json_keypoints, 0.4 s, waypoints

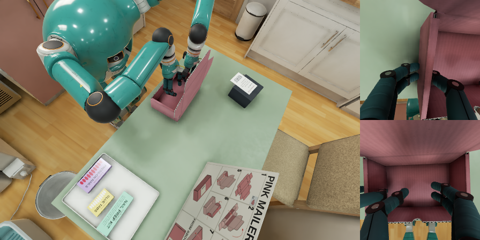R 480 -8 86, 31 2 -95, 5 -100 -1, 45, tips 0 -32 146, 12 30 147, -12 31 147. L 471 115 31, 1 -13 -99, 4 -99 13, 6, tips 0 15 145, 12 -8 145, -12 -8 145. Base. Camera 684 -423 717, -15 41 -90, 84 53 10
{"right": {"points": [442.6, -10.4, 199.6, 478.4, 24.9, 85.9, 481.4, -40.1, 85.3], "thumb": [0.0, -31.8, 145.7], "index": [11.5, 30.2, 146.6], "middle": [-11.5, 30.6, 146.8]}, "left": {"points": [469.7, 130.3, 150.3, 471.8, 101.9, 33.1, 470.7, 127.4, 29.7], "thumb": [0.0, 14.7, 145.3], "index": [11.5, -8.3, 145.3], "middle": [-11.5, -8.2, 144.9]}, "base": [0.0, 0.0, 0.000]}

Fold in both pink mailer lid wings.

{"right": {"points": [465.3, -22.6, 144.8, 495.6, 4.5, 27.3, 498.2, -60.9, 31.2], "thumb": [0.0, -31.9, 145.7], "index": [11.5, 30.8, 147.3], "middle": [-11.5, 30.4, 147.2]}, "left": {"points": [470.2, 130.2, 150.1, 471.5, 104.9, 32.4, 470.5, 124.7, 29.8], "thumb": [0.0, 9.4, 143.3], "index": [11.5, -5.2, 144.2], "middle": [-11.5, -4.2, 142.9]}, "base": [-0.4, 0.0, 0.000]}
